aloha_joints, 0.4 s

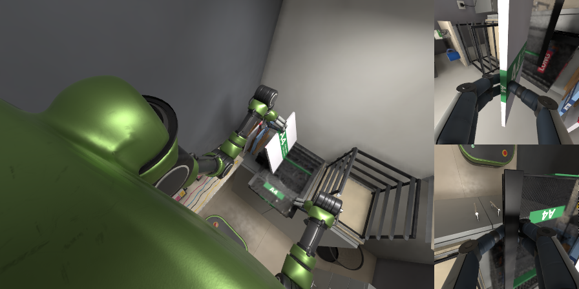R joints -7 0 102 -16 -96 -90, 482 -145 152, 6 41 -91, -13 91 40, 0, tips 0 -6 144, 12 10 145, -12 8 145. L joints 3 27 100 6 -111 -81, 657 146 384, 32 -69 -65, 6 70 -71, 4, tips 0 9 143, 12 -11 146, -12 -11 147. Torso joints 781. Base. Camera 86 50 974, 39 38 -84, 70 -72 0
[0.060, 0.465, 1.754, 0.103, -1.931, -1.405, 0.03, 0.000, 0.009, 0.143, 0.012, -0.011, 0.146, -0.012, -0.011, 0.147, -0.125, -0.001, 1.787, -0.287, -1.681, -1.576, 0.00, 0.000, -0.006, 0.144, 0.012, 0.010, 0.145, -0.012, 0.008, 0.145, 0.781, 0.000, 0.000, 0.000]

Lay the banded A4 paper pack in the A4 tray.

[-0.096, 0.213, 2.070, 0.148, -1.950, -1.227, 0.00, 0.000, -0.014, 0.131, 0.012, 0.012, 0.134, -0.012, 0.014, 0.133, -0.123, -0.002, 1.788, -0.283, -1.680, -1.577, 0.00, 0.000, 0.017, 0.131, 0.012, -0.013, 0.133, -0.012, -0.013, 0.133, 0.782, 0.000, 0.000, 0.000]
